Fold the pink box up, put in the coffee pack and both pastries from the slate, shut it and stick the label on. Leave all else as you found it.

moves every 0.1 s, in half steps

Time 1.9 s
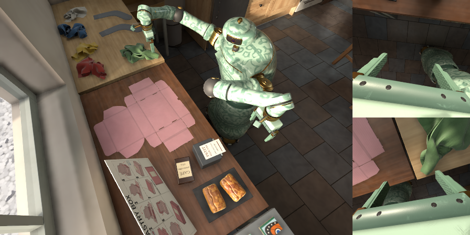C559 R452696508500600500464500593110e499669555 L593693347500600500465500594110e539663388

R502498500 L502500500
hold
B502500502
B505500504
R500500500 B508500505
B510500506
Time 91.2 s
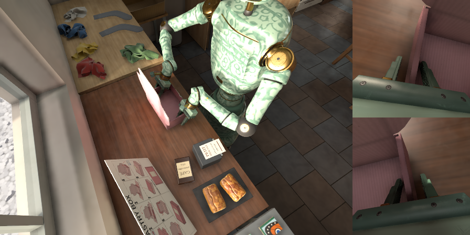C559 R461734437456586474449500586043e481673522 L498733382455585473449500586044e576688348

R515464510 L532428515
R522448516 L545404511500500500500e500484482
R522444516 L548402495e503474472
R520444516 L546424461500508498500
R514444517500498502500 L544450427498520496500
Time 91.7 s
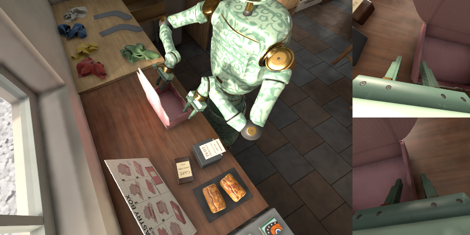C559 R466721441454585473449500586043e481668526 L509711379454585476453500588044e579683341

R508448519505490510500 L546468406498532496500
R500452522508480517500 L544474403499542494506
R493456525508474521500 L544476403497546494500
R485460528508474521500 L546478404497548494509
R479462528510474521500 L550486406497548494500
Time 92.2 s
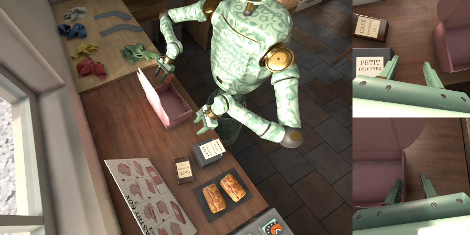C559 R464709447447579469435485574043e481662534 L521705354452587493490503599059e608666325

R475464529511474523491 L552490404497548494509
R475466529511474523500 L552496406498548496500
R475468531509474523488 L554500408500548496510
R475466531509472523500 L556500405497548494500
R475466531509472523488 L558502405497548494509
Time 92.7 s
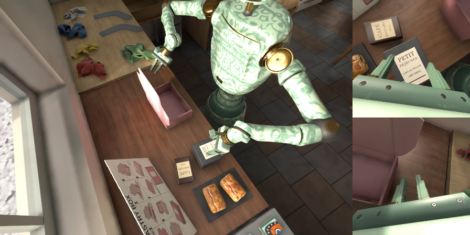C559 R458700455440570461424465554010e486654547 L536705329457590512533503594087e630649324

R475466529508474521500 L558502405497548494500
R475468529508474521490 L558504407497548494508
R473466529510474521500 L558504405497550494500
R475466529508474521500 L558506407497550494500
R479470526508476519500 L558510405497548494500
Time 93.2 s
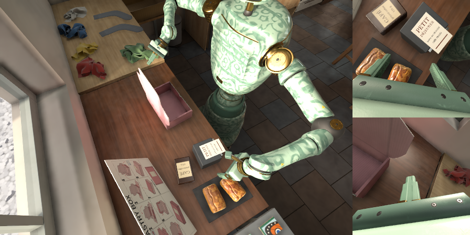C559 R452692461438562453422448534000e494646558 L550705307468591526567502574095e632647324

R482476522506480517500 L556514405497544494500
R484480518505484513500 L546536423497528494500
R486482516505486511500 L534560442498512496500
R491488511503492508500 L520566466
L506558483
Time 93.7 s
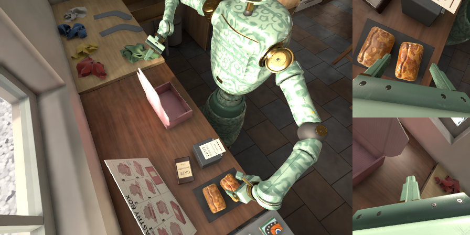C559 R448687466438557447425437520000e500641564 L561717288477592531581501558095e623655323

L499536494
L500516500
hold
hold
hold
hold
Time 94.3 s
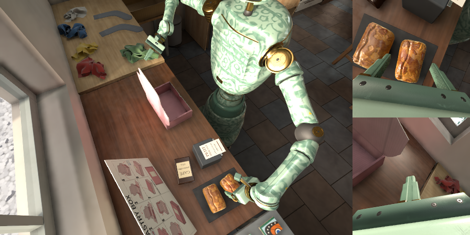C559 R448687466438557447425437520000e500641564 L560720288477592530581501558095e621657323

hold
L500498502
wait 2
L500528502
L498554504500502500500
L498558504
L498544502
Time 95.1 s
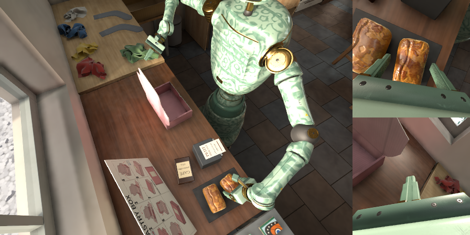C559 R448687466438557447425437520000e500641564 L560729288477592531582501558095e619661324

L500526500
L500512500498500500465
L500504500
L500502500
hold
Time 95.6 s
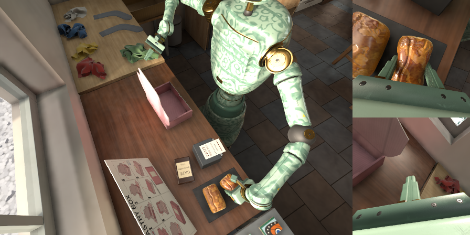C559 R448687466438557447425437520000e500641564 L560733288477593530582501558061e618663325

L500490502
L502450502
L500408502
L497386506
L490390519
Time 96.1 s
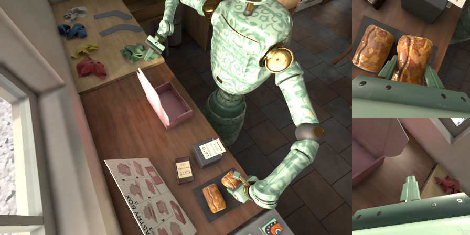C559 R448687466438557447425437521000e500641564 L559717289477593530582502558061e623656323

L475416547
L458444575502498500500
L448470592504486500500
L446488594504474500500
L446498594504466500500e510488501
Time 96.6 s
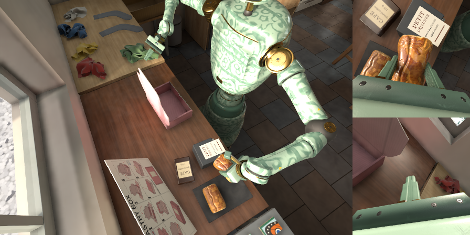C559 R448687466438557447425437521000e500641564 L550705305476593528578501563060e628650323

L446498594504462502500
L446496594504460502500
L446498596504460502500
L446498594504460500500
L446498594504460500500
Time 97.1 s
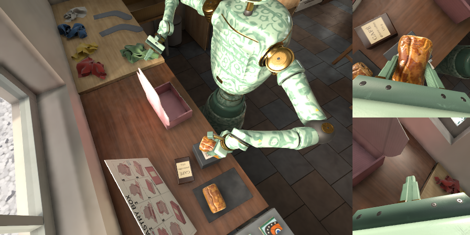C559 R448687466438557447425437520000e500641564 L535705331467592520548499588060e625652323

L446498592504462502500
L444498593502462502500
L444500591502460500500
L442502591504460500500
L441502589504460500500
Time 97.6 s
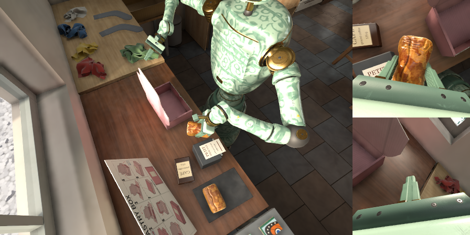C559 R448687466438557447425437520000e500641564 L520705355462592508514497599060e607662323

L441502589504460500500
L437504589502460500500
L437504587502460500500
L437504587504460502500
L439504587504460502500
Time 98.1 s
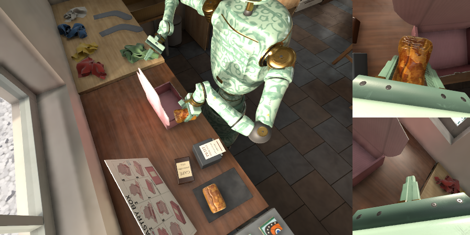C559 R448687466438558447425437521000e500641564 L503706378461592496478495598060e578669333

L439506587504460500500
L439504587502462500500
L437504589502470500500
L437504589502478500500e419504591
L436506592
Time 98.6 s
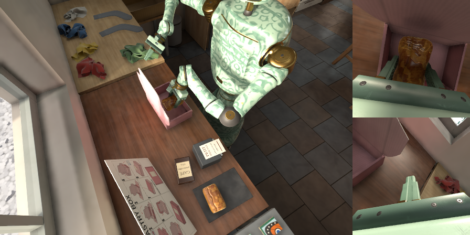C559 R448687466438558447425437521000e500641564 L486708401464592486451494587060e552669354

L436508592
L439510585
L446514576
L456516559
L468516542
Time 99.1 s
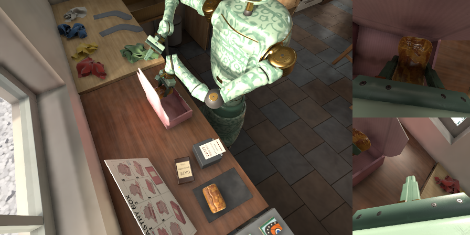C559 R448687466438557447425437521000e500641564 L471711422465592486449494586060e539668377

L482510520
hold
R502498500 L502500500502500502500
L502500500
hold
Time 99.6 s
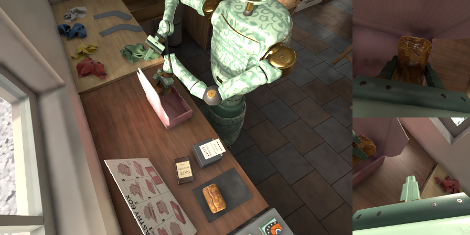C559 R448687466438557447425437520000e500641564 L468713425464592486449493586060e538669381

L500506498
L496530496
L493558495
L492572497
L492570497
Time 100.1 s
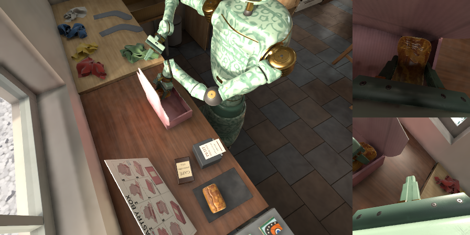C559 R448687466438557447425437520000e500641564 L467723424464592486449493586060e540673383

L494558497
L498544496
L500526498
L500510500500498500512
hold
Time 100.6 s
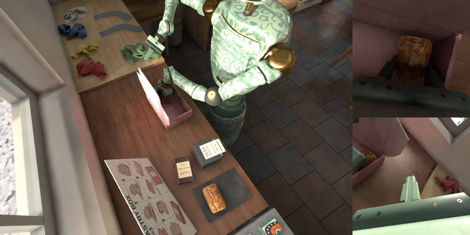C559 R448687466438557447425437520000e500641564 L466733423464592486449493586073e541676385

L502488502
L506450503
L514412502e489470473
L525398491e491464459
L535406472
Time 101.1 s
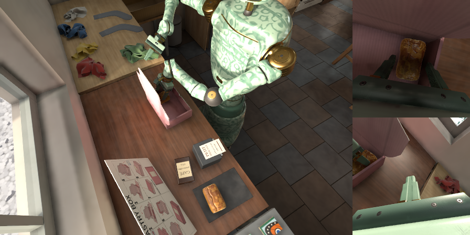C559 R448687466438557447425437521000e500641564 L469718423464592486449493586072e540671380

L546440443
L558472419
L564490404498490498500
L568492400498480498500
L568492402500470496500
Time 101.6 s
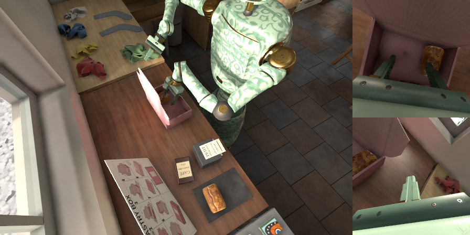C559 R448687466438557447425437520000e500641564 L483710404464592483443493582072e549670358

L568494402500466496500
L568494400500462496500
L568494400500462496504
L568494400498464496500
L568494400498464496504
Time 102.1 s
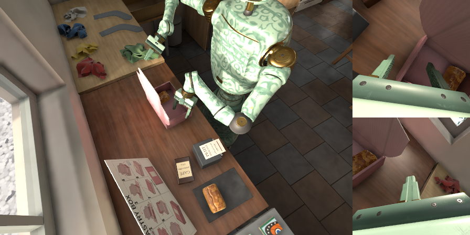C559 R448687466438557447425437520000e500641564 L501708378473593474421494561076e564666340

L567492398500462496500
L565492398500462496504
L561494397500464496500e572480458
L555496395500464496503e571484464
L546498390498464496500e565484471
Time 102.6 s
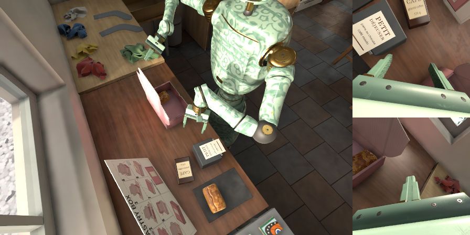C559 R448687466438557447425437520000e500641564 L517706352485593467405496532087e583660327

L538498389498464498504
L532498388500464498500
L530498388500464498503
L528498388498464498500
L528498388498464498504
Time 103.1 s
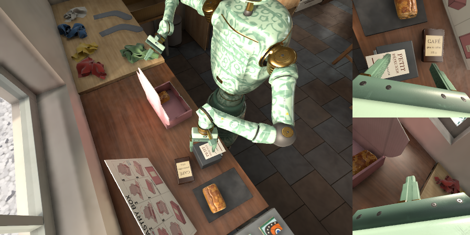C559 R448687466438557447425437520000e500641564 L525706323498593463400498500094e596656323

L528496388498464498500
L528496388498466498500
L526498389498466498500
L526500391500468498500
L526502391500476500500
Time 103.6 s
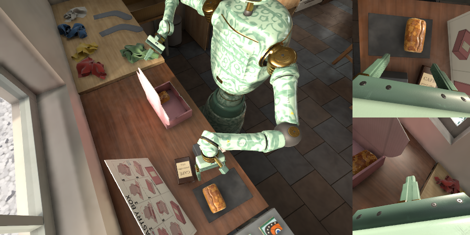C559 R448687466438557447425437520000e500641564 L533706294511593465405500469098e598654322

L525510395498486500500
L521536413498494500500
L511556438
L506562465
L500550486
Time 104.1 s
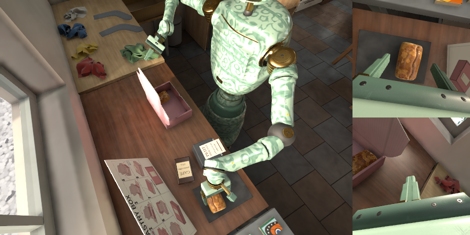C559 R448687466438557447425437520000e500641564 L537716274514593466408500462098e595657323

L500530496
hold
hold
L500500502498500500500
L500500502
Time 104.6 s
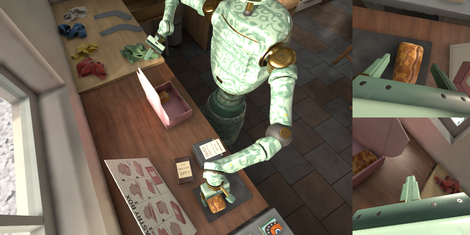C559 R448687466438557447425437520000e500641564 L537719273514593465407499462098e594659324

hold
L500504502
L502530504
L505558506
L502560504
